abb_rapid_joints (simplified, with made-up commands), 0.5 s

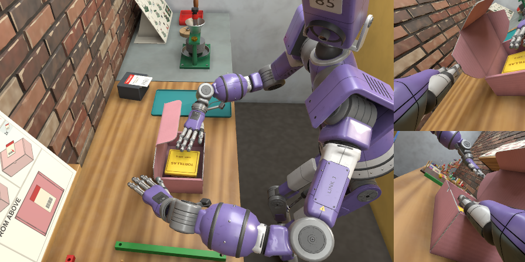R joints 36 32 -23 89 90 -58 -70, 460 -98 797, 12 39 -91, 29 87 41, 28, tips 55 104 74, 26 141 100, 5 153 102, -17 145 98. L joints 50 54 -30 89 95 -45 -46, 552 256 893, 23 -23 -95, -65 69 -32, 29, tips 55 -104 74, 27 -143 97, 4 -153 102, -18 -145 97. Torso joints 453. Base. Camera 395 828 1752, 4 -73 -69, -100 -4 -1
T_ROB_R: MoveAbsJ [36.2,31.9,-23.3,89.1,90.0,-57.6,-70.5], v10, fine, tool0;
T_ROB_R: g_MoveTo 28.1;
T_ROB_R: Set_thumb [54.7,104.2,73.7];
T_ROB_R: Set_index [26.3,141.1,100.1];
T_ROB_R: Set_middle [4.7,153.4,102.1];
T_ROB_R: Set_ring [-17.3,144.6,97.8];
T_ROB_L: MoveAbsJ [50.0,54.3,-30.2,88.6,94.9,-44.8,-46.3], v10, fine, tool0;
T_ROB_L: g_MoveTo 29.0;
T_ROB_L: Set_thumb [55.0,-104.1,74.5];
T_ROB_L: Set_index [27.0,-143.2,96.9];
T_ROB_L: Set_middle [3.9,-153.0,102.0];
T_ROB_L: Set_ring [-17.7,-144.6,97.4];
Set_torso [452.8];
Set_base [0.0,0.0,0.0];

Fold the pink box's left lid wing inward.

T_ROB_R: MoveAbsJ [35.9,31.7,-23.4,88.4,89.9,-57.4,-71.6], v20, fine, tool0;
T_ROB_R: g_MoveTo 28.5;
T_ROB_R: Set_thumb [54.3,104.1,74.8];
T_ROB_R: Set_index [26.6,143.9,95.9];
T_ROB_R: Set_middle [4.4,152.5,102.9];
T_ROB_R: Set_ring [-17.8,143.7,98.4];
T_ROB_L: MoveAbsJ [39.6,61.4,-30.2,104.5,87.0,-34.5,-33.4], v150, fine, tool0;
T_ROB_L: g_MoveTo 28.9;
T_ROB_L: Set_thumb [54.7,-104.0,73.9];
T_ROB_L: Set_index [27.1,-143.3,96.8];
T_ROB_L: Set_ring [-18.1,-144.4,97.0];
